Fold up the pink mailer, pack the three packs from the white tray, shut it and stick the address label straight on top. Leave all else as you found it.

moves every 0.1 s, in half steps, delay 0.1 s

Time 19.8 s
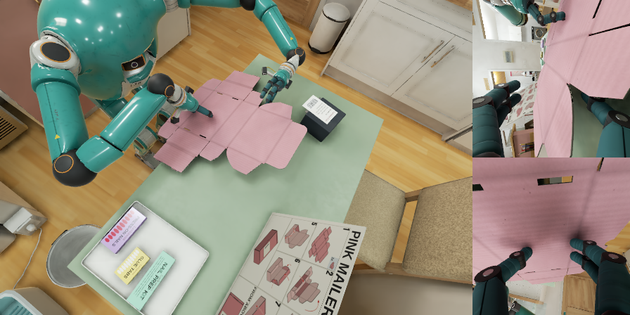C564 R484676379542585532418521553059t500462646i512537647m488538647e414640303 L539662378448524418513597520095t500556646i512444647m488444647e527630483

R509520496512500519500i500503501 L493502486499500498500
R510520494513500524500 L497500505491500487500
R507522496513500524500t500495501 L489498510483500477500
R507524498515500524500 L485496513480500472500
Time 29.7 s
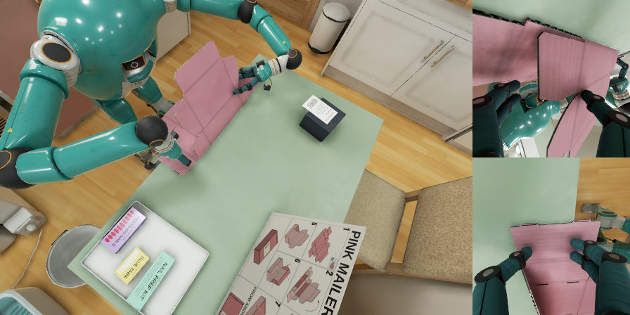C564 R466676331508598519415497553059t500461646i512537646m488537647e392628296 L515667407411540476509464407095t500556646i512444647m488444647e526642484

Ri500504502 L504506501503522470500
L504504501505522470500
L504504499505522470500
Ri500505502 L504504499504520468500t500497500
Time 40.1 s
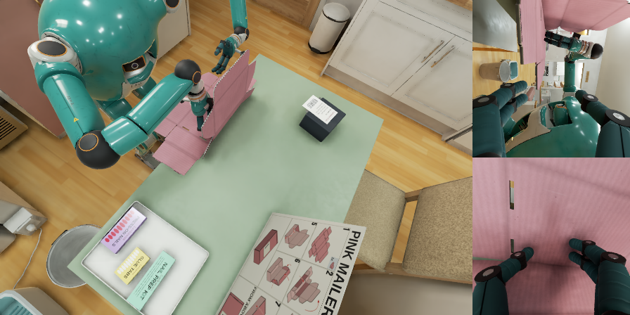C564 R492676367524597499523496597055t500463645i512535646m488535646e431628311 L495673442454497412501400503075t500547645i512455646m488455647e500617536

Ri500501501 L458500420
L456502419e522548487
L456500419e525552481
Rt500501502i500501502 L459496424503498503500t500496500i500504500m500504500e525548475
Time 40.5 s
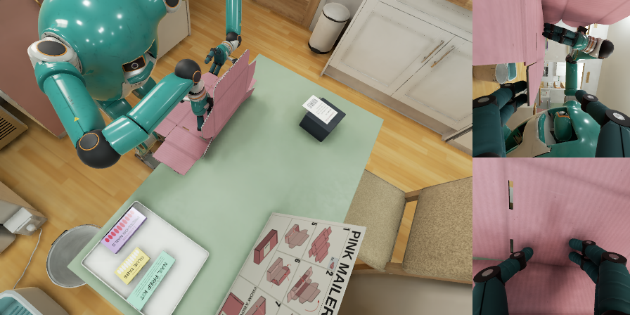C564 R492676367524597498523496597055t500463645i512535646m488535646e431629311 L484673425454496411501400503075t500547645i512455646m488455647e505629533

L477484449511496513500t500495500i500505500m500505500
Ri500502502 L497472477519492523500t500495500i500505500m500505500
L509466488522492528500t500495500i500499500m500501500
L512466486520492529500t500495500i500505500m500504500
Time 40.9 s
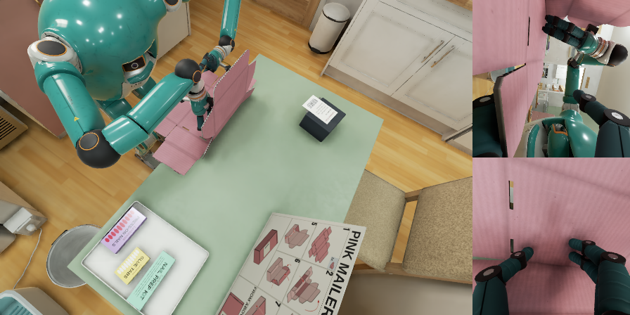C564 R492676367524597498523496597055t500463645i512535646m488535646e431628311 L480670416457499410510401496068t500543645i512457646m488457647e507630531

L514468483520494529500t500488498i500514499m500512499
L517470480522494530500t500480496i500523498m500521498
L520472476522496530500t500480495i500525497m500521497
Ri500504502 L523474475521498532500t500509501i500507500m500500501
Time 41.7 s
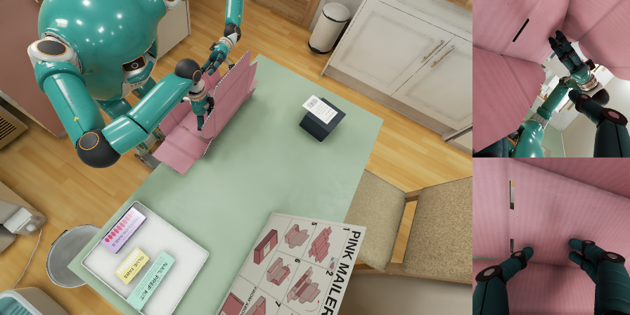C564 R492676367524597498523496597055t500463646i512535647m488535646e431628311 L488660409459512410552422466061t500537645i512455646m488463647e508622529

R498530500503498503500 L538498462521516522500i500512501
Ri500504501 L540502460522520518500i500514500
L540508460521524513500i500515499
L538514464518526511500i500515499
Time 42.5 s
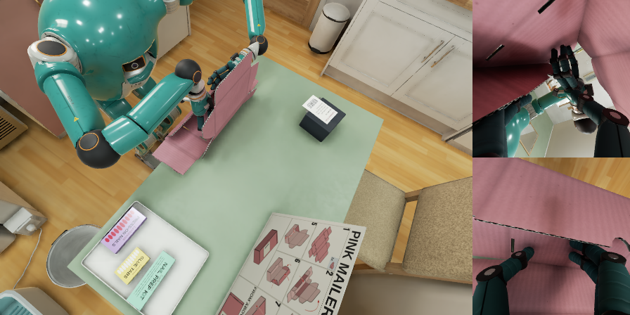C564 R492676367524597498523496597055t500464646i512536647m488535646e431628311 L498661398435522427555447435059t500539645i512464647m488462647e520627510

Rt500500501 Li500507498
Li500505498
Rt500499501 L503504503497498497500
Ri500502501 L489498522484484490500i500503499
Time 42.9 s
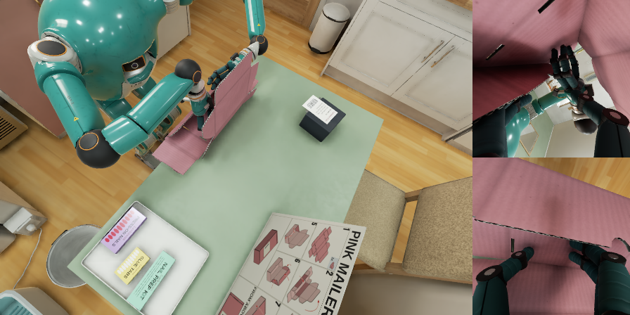C564 R492676367524597498523496597055t500464646i512536647m488535646e431628311 L498661398435522427554447435058t500539645i512466646m488462647e520627510

L473492543471472483500t500503500i500499500m500497500
L462498548465472473500t500512500i500487501m500489500
L460508540471476468500t500512500i500482501m500488500e455480559
L471512520493484480500i500482500
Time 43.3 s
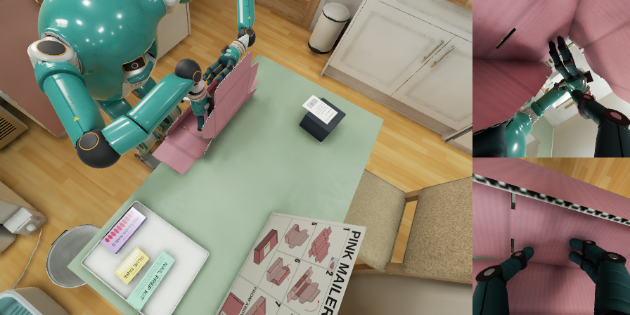C564 R492676367524597498523496597055t500464646i512536647m488535646e431628311 L493659405450515415556430455064t500543645i512465646m488459647e512624524

Rt500499501 L484512500518490494500i500487499
Ri500502501 L494508490532492506500
L499504487535492510500i500499500
L499502487534492512500i500503500
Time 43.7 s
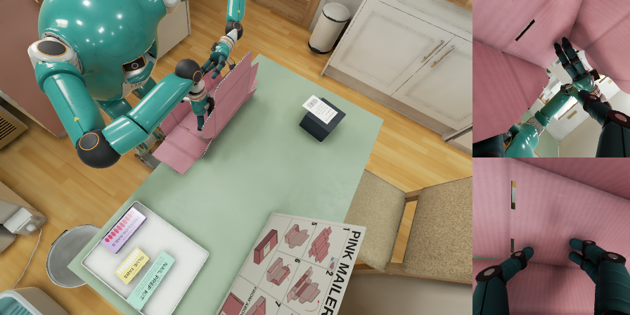C564 R492676367524597498523496597055t500464646i512536647m488535646e431628311 L488661406460525412555429455086t500551645i512446646m488450647e509619527

L499502485534492512500
L501504486534492512500
L499504485536492513500
L500504482542490514500
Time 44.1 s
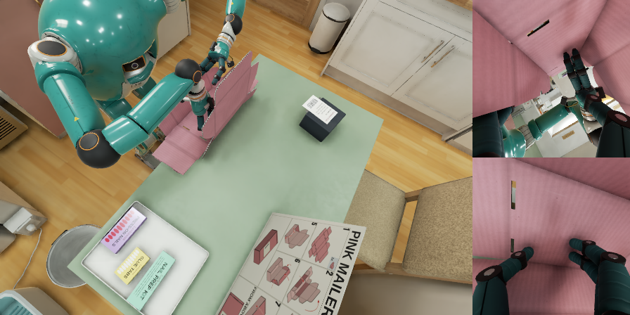C564 R492676367524597498523496597055t500464646i512536647m488535646e431628311 L487662404462545419564450442085t500551645i512449646m488450647e512613521

L501506480548488516500e522454442
L501506480550486516500e522452435
L501504478552486517500
L501506478553486517500
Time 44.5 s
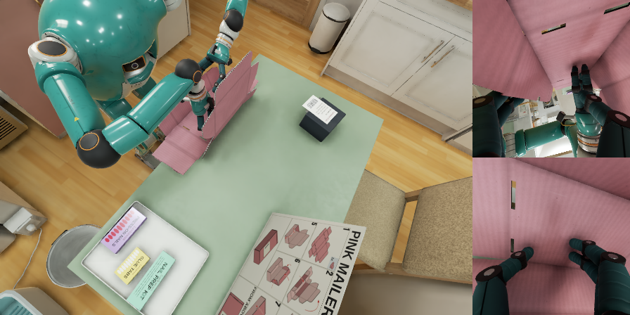C564 R492676367524597498523496597055t500464646i512536647m488535646e431628311 L487663400462564433572475435085t500551645i512449646m488450647e516606511

L501506478552486517500
L499508477552488517500
L500508475552488517500
L509508473540490514500
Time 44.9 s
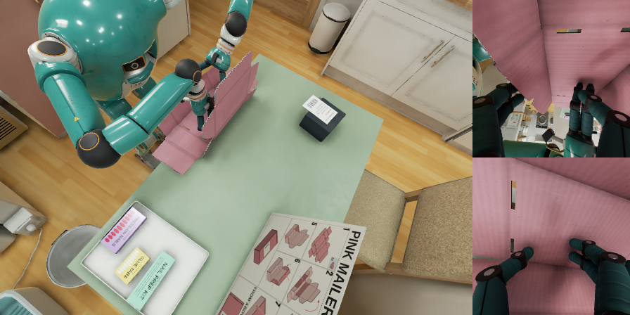C564 R492676367524597498523496597055t500463646i512536647m488535646e431628311 L487665397458581458579509440085t500551645i512449646m488449646e520598493

L518508476524494510500m500501500
L521518482511496505500i500501501
L515532487m500503501
L508538494m500505500
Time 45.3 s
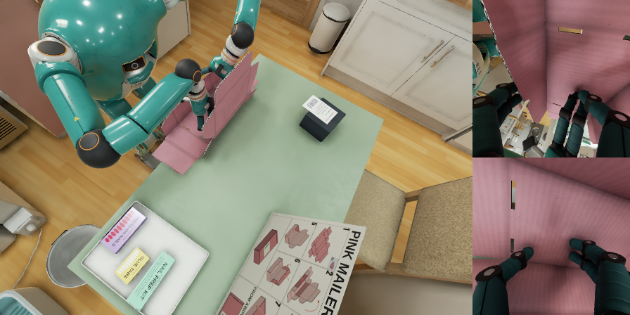C564 R492676367524597498523496597055t500463646i512536647m488535646e431628311 L489667393454585473581528448087t500551645i512449646m488446646e521598480

Rt500498500 L505536497m500505501
L502526499i500501500
Rt500498501i500502501 Le499498496
Rt500499501
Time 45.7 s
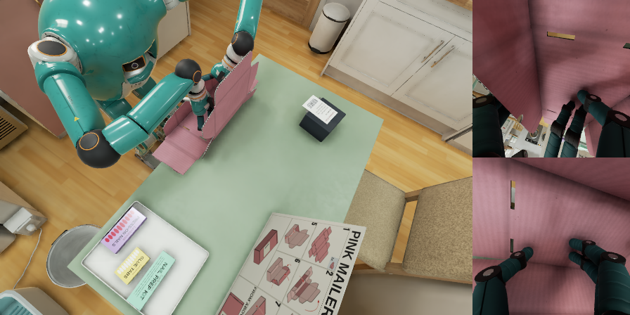C564 R492676367524597498523496597055t500463645i512535646m488535646e431629311 L490673392455585472582526449083t500550645i512449647m488450647e522600479

Lt500503501i500501500m500501500
hold
L502516500
R498528500t500501501i500499501m500498500 L502520500t500504501i500501500
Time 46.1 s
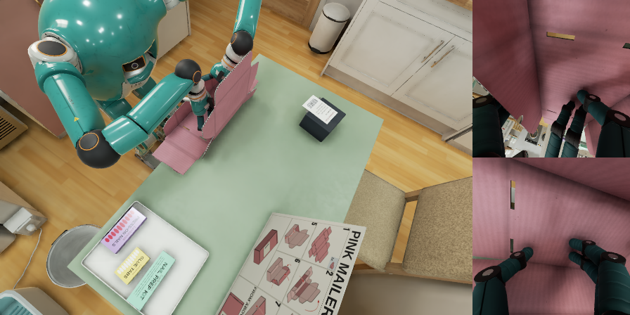C564 R492676367524597499523496597055t500463645i512535646m488535646e431629311 L490673392456585472582525448083t500549646i512449647m488450647e522599479

R496508499503496503500t500510501i500490501m500489501 Lt500505500
R493484496502492500500t500512500i500488500m500488500 L500520500t500506500
R479464485501470494500t500512500i500487500m500488500 Lt500507500
R462454470501442488500t500513500i500487500m500487500 Lt500509500
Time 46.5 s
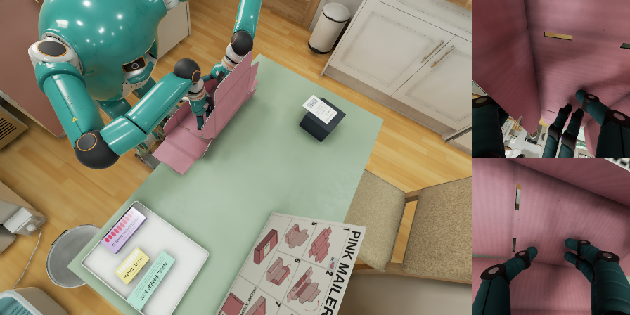C564 R491673366524597500517495598038t500472646i512527647m488526647e430628310 L491673392456585471582524448081t500547645i512449647m488450647e522599479

R450460459501426486500t500512500i500489500m500489500 Lm500500499
R449462457499422485500t500508498i500494498m500494498 Lt500510500
R455470458494422484500t500502500i500497500m500498500e409486470 Lt500511500
R463480458489424485500t500505499i500495499m500496499e421486479
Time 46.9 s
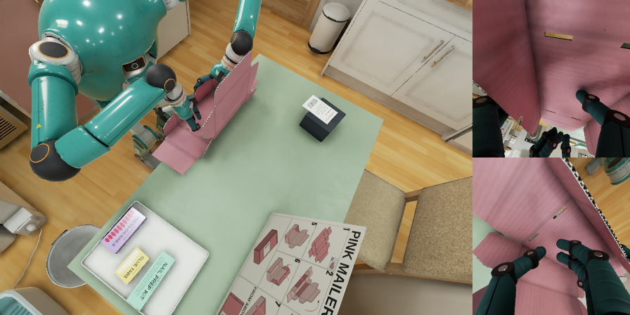C564 R480664358530594515464497593015t500484645i512516646m488515646e412626301 L491673392457585471582524448081t500548645i512450647m488450646e522599479

R469488458485424484500t500512496i500490497m500490497 Lt500512500m500500501
R472490456481424483500t500501500i500499500m500499500 Lt500512500
R474490457481424483500m500502501 Lt500513500
R475490457481424483500t500496503i500502502m500503502 Lt500514499
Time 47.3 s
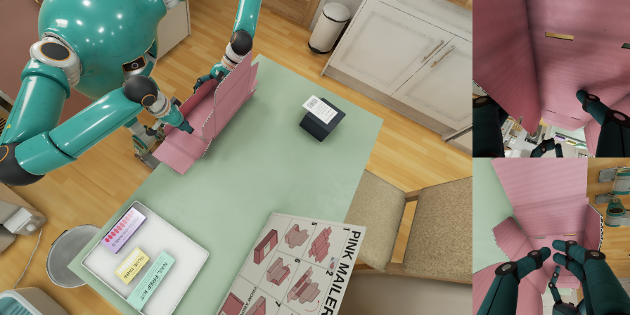C564 R472661349531592523416516553007t500488644i512512646m488512645e392623297 L491673392457585471582524448082t500549646i512450647m488449647e522599479

R482490456480426481500t500501500i500499500m500500501 Li500501499
R490488454480426481500t500500501i500499500m500499500 Lt500514499
R501486455482424481500t500500501m500499500 Lt500515499
R508484457482424479500
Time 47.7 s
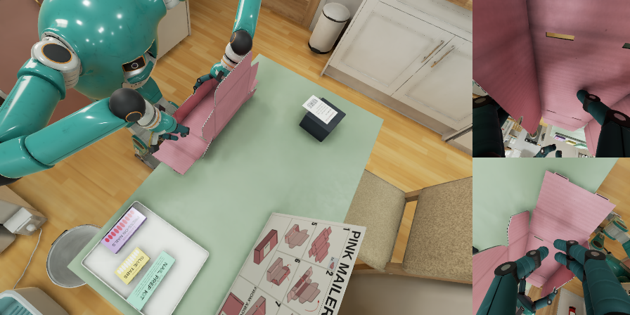C564 R469658341531591526405531505008t500487645i512512646m488512646e385623296 L490673392457585471582524448082t500549646i512450646m488449647e522599479

R513484456481426477500e499502498 Lt500515499i500499501
R515484456480426479500t500500499e507500498 Lt500516499
R534486453487432478500
R561490451497438479500 Lt500517498
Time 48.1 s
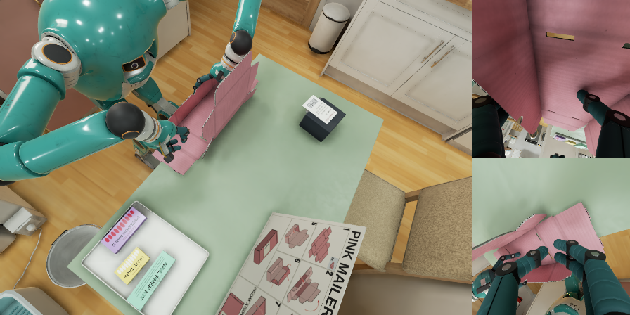C564 R472654332529590532424542451008t500487646i512512646m488512646e385623296 L490673392457585471582524448083t500550646i512449647m488449647e522599479

R582496450503444478500
R591502454510448478500
R585522481524446479500 Lt500517498
R574546516538444480500 Lm500500499
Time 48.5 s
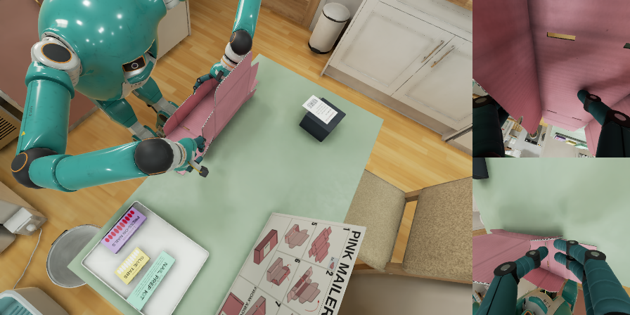C564 R490654323526581553462559429008t500487645i512512646m488512646e407633299 L490673392457585471582524448084t500551646i512449647m488450647e522599479

R562558534537454482500 Lt500517498i500501500
R549560537528468486500
R537556534516482494500
R528554529 Lt500518498m500500501
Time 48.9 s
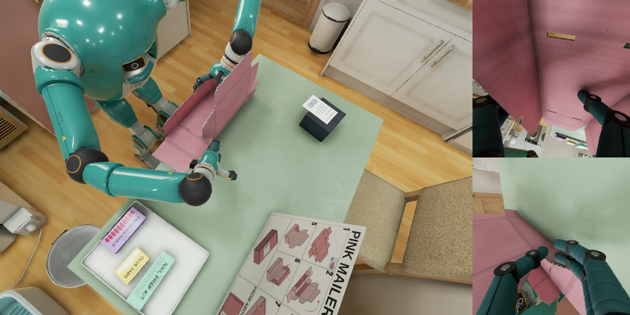C564 R501665331515564575487577437008t500487645i512512646m488512646e422643306 L490673392457585471582524448084t500551645i512449647m488450646e522599479

R516538518
hold
hold
R503502497500500500500 Lt500518497
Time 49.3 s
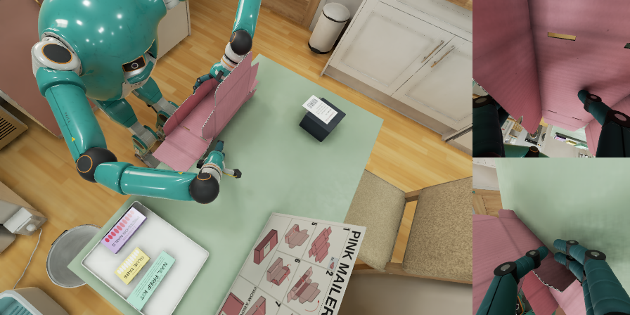C564 R503670334515564575487577437008t500487645i512512646m488512646e423646308 L490673392457585471582524448085t500551646i512449647m488449647e522599479

hold
R502502499
R489510495513500497500 Lt500505500i500502500m500501500
R469518490526502494500 Lt500496501i500505500m500504500
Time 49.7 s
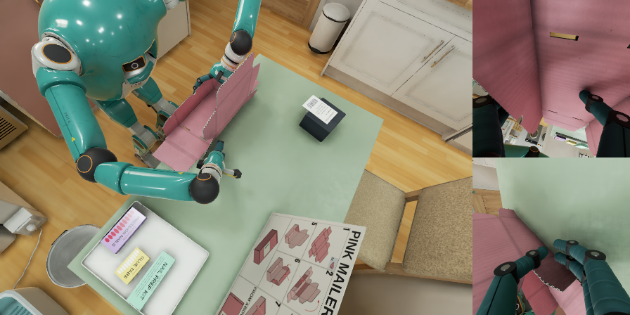C564 R502670334516561577488579440008t500487645i512512646m488512646e422647307 L490673392457585471582524448086t500553645i512450647m488449647e522599479

R451514488522506495500 L502520500507500506500t500493501i500506500m500506500
R440498492511510498500 Li500504500m500504500
R440490502502518499500 Li500503500m500504500
R445490513500528500500 Lm500503500
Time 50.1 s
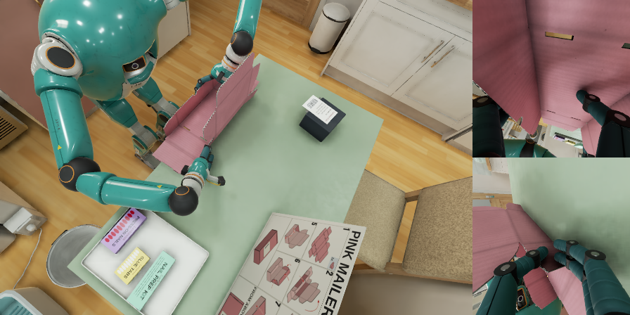C564 R490671332524553581486585449008t500487645i512512646m488512646e404652301 L491673391457585471582524448078t500548645i512454646m488452647e522599479

R455492526500532502500 Lt500499500i500501500m500502500
R464492537498532501500
R478494550495528503500t500500501 Lt500500501i500499500m500501500
R489496563492522506500
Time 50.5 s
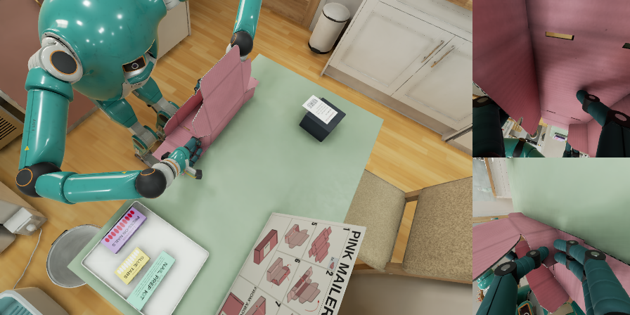C564 R483669338540555573474583451007t500488645i512512646m488512646e388651298 L491673391457585471582524448078t500548645i512454646m488452647e522599479

R502500560495522505500 Lt500500501
R511502548500524500500e486480497
R518502537505524497500t500498501 Lt500501500
R523502534508522494500 L497518505
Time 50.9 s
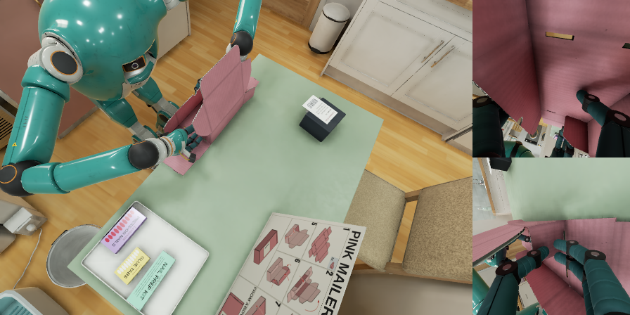C564 R484669350551558564464582455007t500488645i512512646m488512646e382646297 L491673391457585471582524448079t500548645i512453646m488452647e522599479

R532504530505516495500
R541506526t500498501 Lm500501500
R533504516
R515502506t500498500
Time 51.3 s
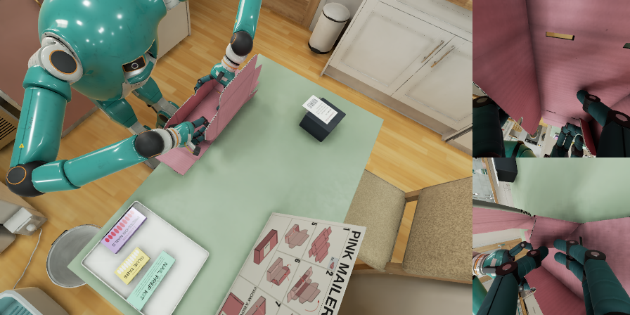C564 R491669356558554560462584461008t500487646i512512646m488512646e385647297 L491673391457585471582524448079t500549645i512453646m488452647e522599479

Rt500500499 Lt500501501
hold
R484500488500498500500
R463498475500496502500i500500501
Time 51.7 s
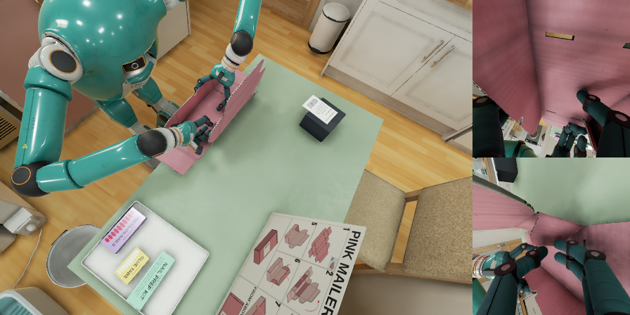C564 R490669356558554560462584461009t500486645i512512646m488512646e386647297 L491673391457585471582524448079t500549645i512453646m488452646e522599479

R460498468497488503500
R471498466495480505500
R482500456495476503500
R485498445498474501500i500500499
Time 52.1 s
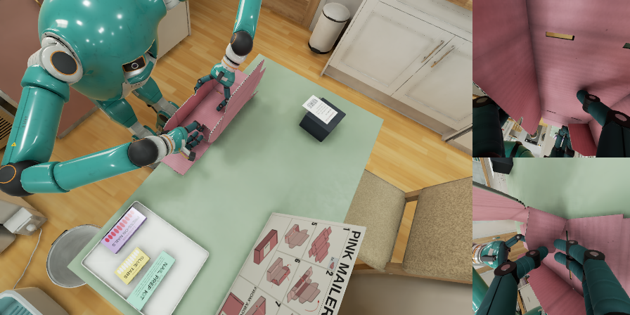C564 R483669350550558564465582455009t500487645i512512647m488512646e381646297 L491673391457585471582524448079t500549645i512453646m488452646e522599479

R490500458502482500500
hold
hold
hold
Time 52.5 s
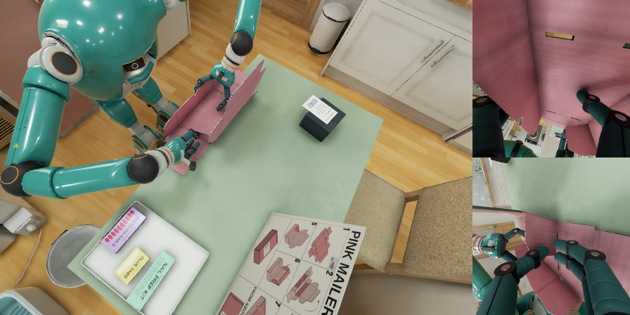C564 R481668343544557569470582452008t500487645i512512646m488512646e382647297 L491673391457585471582524448079t500549645i512453646m488452646e522599479

hold
R502502499
R505502497
hold
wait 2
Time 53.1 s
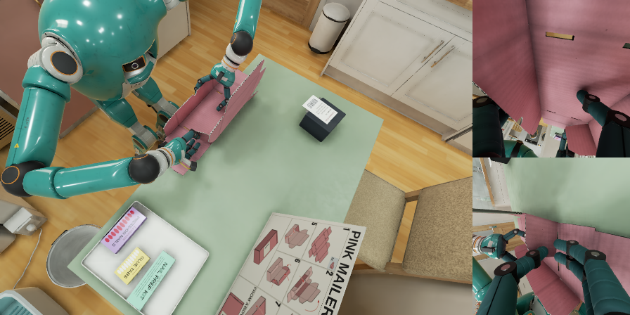C564 R482669343544557569470582452009t500487645i512512646m488512646e383647297 L491673391457585471582524448079t500549645i512453646m488452646e522599479

R493484496505510495500
R485468494513522489500
R481464493518528486500
R484464496518528486500
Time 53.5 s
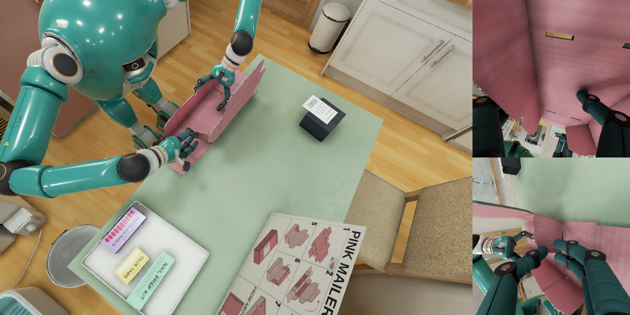C564 R479663342556549567469587462009t500486645i512512646m488512646e373644297 L491673391457585471582524448079t500549645i512453646m488452646e522599479

R498458508513520491500
R513454522508512494500
R532460537
R542476545502502499500
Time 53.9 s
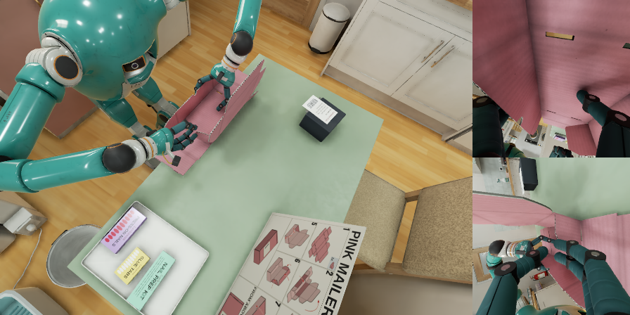C564 R480655345566541563471591471009t500486645i512512646m488512646e368641298 L491673391457585471582524448079t500549645i512453646m488452646e522599479

R539498542
R527518533
R507526520
R493526513e490496500
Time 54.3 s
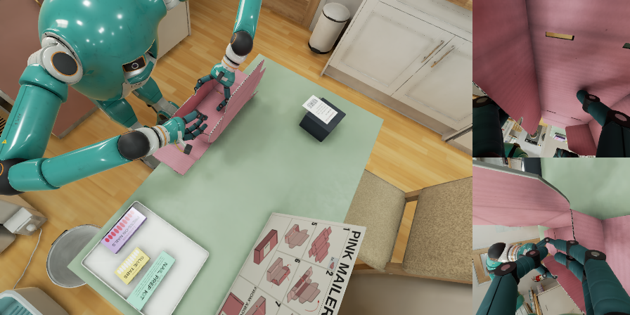C564 R487655354566540563471592472007t500486645i512509645m488512646e377643297 L491673391457585471582524448079t500549645i512453646m488452646e522599479

R486528509e482492500
R484526508i500507503e483500502
R491520504i500510504
Ri500513505 Lm500501500
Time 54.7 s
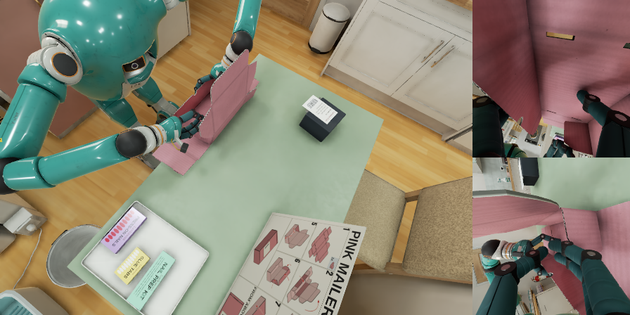C564 R484658356566540563471592472005t500486645i512504644m488512646e375641297 L491673391457585471582524448080t500549645i512453646m488452646e522599479

Ri500514505
Ri500515505
Ri500516505
R499510494500498500500i500517504
R492508492500496500500i500518504
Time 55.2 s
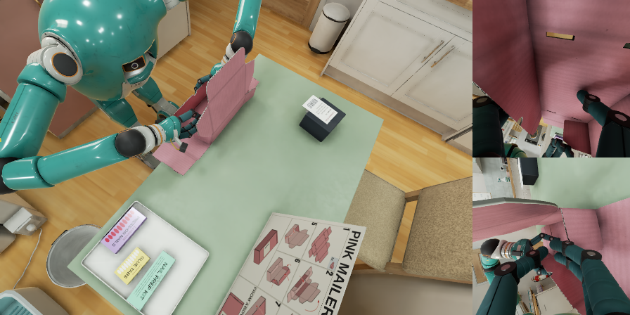C564 R483658356566540563471592472005t500487645i512506645m488512646e374641297 L491673391457585471582524448080t500549645i512453646m488452646e522599479

R488492491500494502500i500518504
R487478487497492503500i500515503
R476484472492484506500
R461500456487476511500i500494498
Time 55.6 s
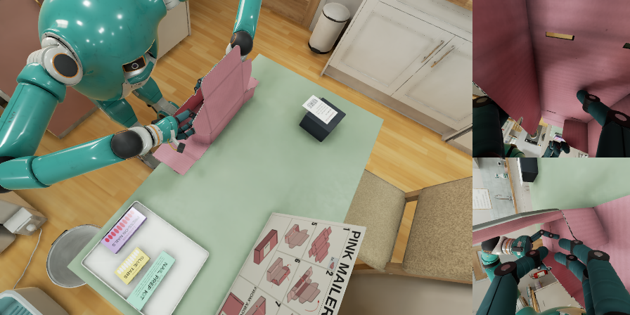C564 R481656354564542565471591470013t500487645i512522649m488512646e372640297 L491673391457585471582524448079t500549645i512453646m488452646e522599479

R455508448485472513500i500489498
R453512447485474511500i500489498
R447528454487482509500
R440542461492490508500i500497499
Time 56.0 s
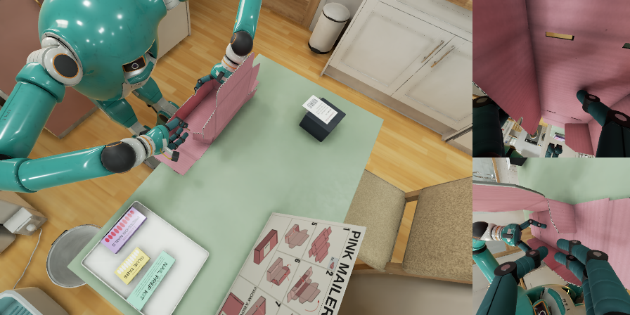C564 R471657344548553570471585455010t500486645i512515647m488512646e370637297 L491673391457585471582524448079t500549645i512453646m488452646e522599479

R440542477e441456513
R442536494e438436518
R447528506e452436519
R457518514500500500500e461462517
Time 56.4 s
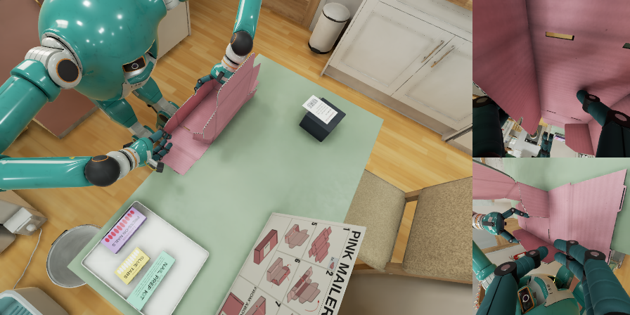C564 R458665339543557570470582451009t500486645i512512647m488512646e358628300 L491673391457585471582524448079t500549645i512453646m488452646e522599479

R464512520e462502513
R464512520502500499500
R464512520504500499500
R478510540505500497500
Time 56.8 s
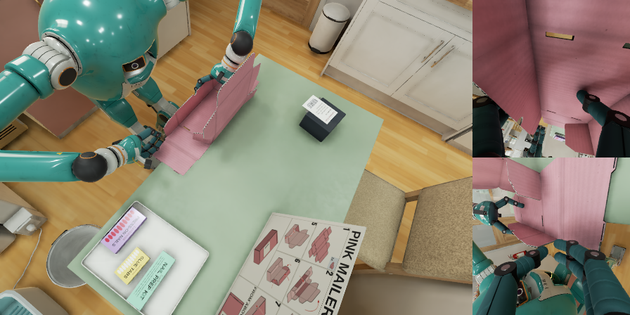C564 R448669344543556570471583452009t500486645i512512647m488512646e347629304 L491673391457585471582524448079t500549645i512453646m488452646e522599479

R498508559507500498500
R519506550505498497500
R535506527
R544504507500500500500e545494482
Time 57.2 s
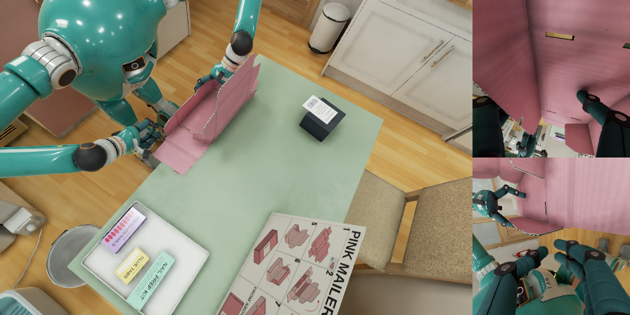C564 R447670353544553572473585455009t500486645i512512647m488512646e348629303 L491673391457585471582524448079t500549645i512453646m488452646e522599479

R548498487e542526481
R553496478498502501500e545544482 Le504512491
R559496487495500505500
R561498504492500506500
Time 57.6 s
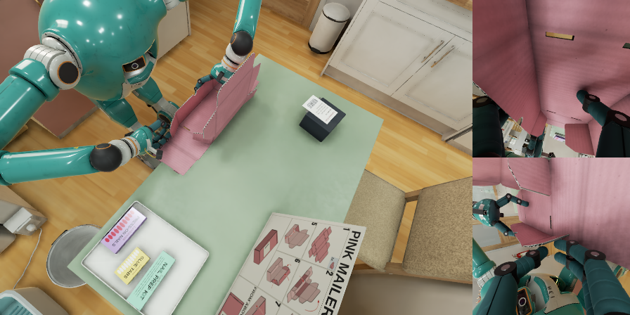C564 R457670352544554572472584454009t500486645i512512647m488512646e358633300 L491673391457585471582524448079t500549645i512453646m488452646e522599479

R558500522488500505500 Lt500502500i500497500m500498500
R553502536488502505500 Lt500501500i500500501m500500501
R544500546t500500501 Lt500503501i500497500m500498500
R533500551498500501500 Lt500501501i500501500m500501500
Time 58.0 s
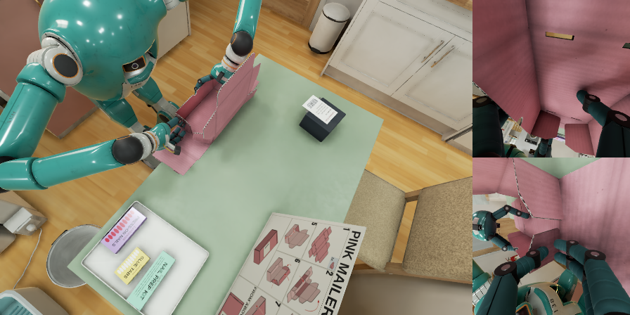C564 R469670356541561568469580448008t500487645i512512647m488512646e373640297 L491673391457585471582524448080t500549644i512452646m488451647e522599479

R516502553
R504504544
R501502523
hold
